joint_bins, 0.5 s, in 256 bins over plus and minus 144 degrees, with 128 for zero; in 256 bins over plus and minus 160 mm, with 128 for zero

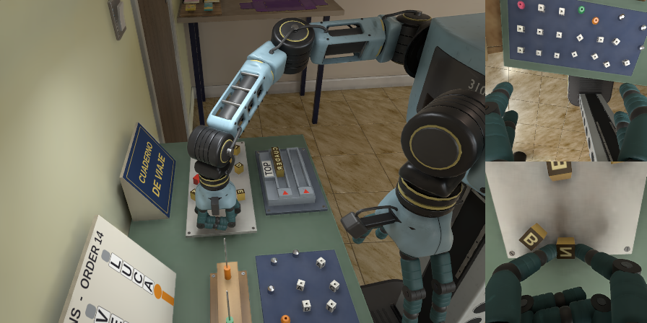R joints 93 10 -114 62 -76 71 58, 560 -62 898, 0 0 -100, -99 17 0, 15, tips 19 -16 131, 19 16 131, -19 -19 81, -19 12 105. L joints 127 69 -109 128 -70 95 -32, 360 242 1091, 0 0 -100, 0 -100 0, 112, tips 19 66 131, 19 -66 131, -19 -66 131, -19 66 131. Torso joints 722. Base. Camera 607 480 1504, -15 -77 -62, -98 21 -3

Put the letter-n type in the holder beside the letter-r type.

134 136 128 143 127 129 134 0 128 128 128 128 128 128 128 128 128 128 128 128 128 128 128 128 128 128 128 255 128 128 128 128 128 128 128 128 128 128 128 128 128 128 128 128
